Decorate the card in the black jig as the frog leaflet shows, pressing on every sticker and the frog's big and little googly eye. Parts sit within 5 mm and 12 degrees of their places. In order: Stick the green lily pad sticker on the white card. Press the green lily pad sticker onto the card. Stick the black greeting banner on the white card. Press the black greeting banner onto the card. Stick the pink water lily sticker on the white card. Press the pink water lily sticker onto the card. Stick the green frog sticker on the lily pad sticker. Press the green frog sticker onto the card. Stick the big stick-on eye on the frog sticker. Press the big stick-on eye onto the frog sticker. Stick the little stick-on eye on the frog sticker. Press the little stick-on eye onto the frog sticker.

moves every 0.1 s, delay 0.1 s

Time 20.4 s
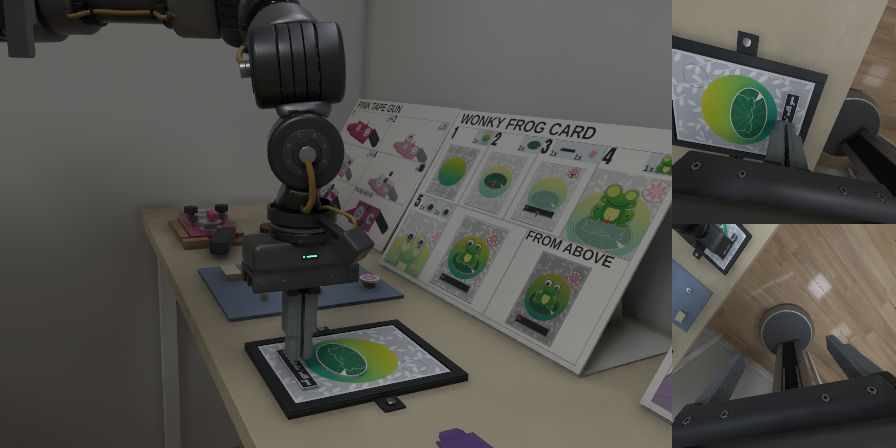C514 R425500368500600500484500401110e425417306 L489573390500600500409500459002e471478443

L514482539500500500540
L517485545500500500540
L517488547
L517493549
L518495550
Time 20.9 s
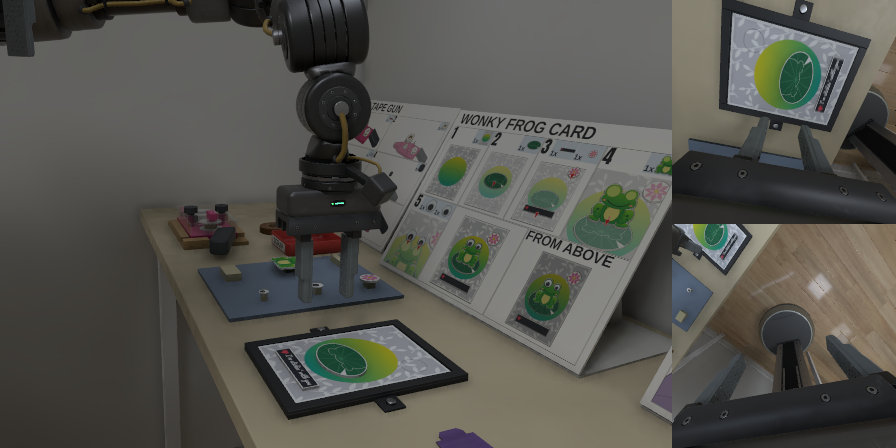C514 R425499368500600500484500401110e425418306 L497564412500600500409500459044e470471461

L518498549e494494534
L518501549
L517504549
L517507548
L515508542
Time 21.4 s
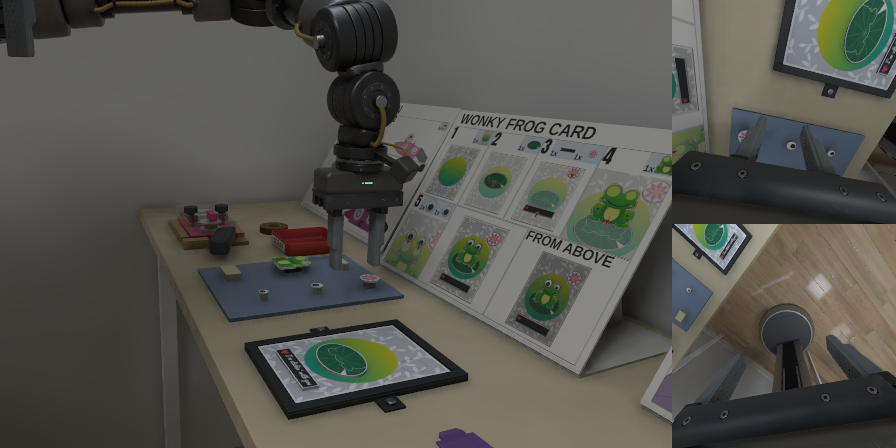C514 R425500368500600500484500401110e425418306 L506563439500600500409500459046e467469479

L512510534
L509510523
L506507514
L503504507
hold
